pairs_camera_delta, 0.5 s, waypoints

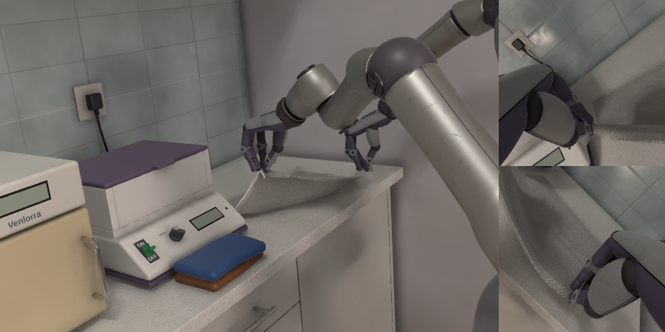R 288 -4 1452, 4 95 31, -91 -9 40, 0, tips 17 38 136, 23 54 138, 6 52 137, -12 53 134. L 31 -5 1257, -10 89 44, 75 36 -55, 0, tips 16 -41 137, 23 -55 138, 5 -56 138, -12 -53 133. Camera 1368, -10 -96 -27

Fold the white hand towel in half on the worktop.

R: position x=-6 y=-19 z=+7 rotation rx=+0.1 ry=+0.3 rz=+0.6 thumb thumb_x=+3 thumb_y=+28 thumb_z=-12 index index_x=-1 index_y=-19 index_z=-9 middle middle_x=+0 middle_y=-8 middle_z=-4 ring ring_x=+0 ring_y=+0 ring_z=+0 | L: position x=+1 y=-1 z=-1 grip=+1 thumb thumb_x=+4 thumb_y=-32 thumb_z=-15 index index_x=-2 index_y=+19 index_z=-8 middle middle_x=+0 middle_y=+10 middle_z=-6 ring ring_x=+0 ring_y=+0 ring_z=+0
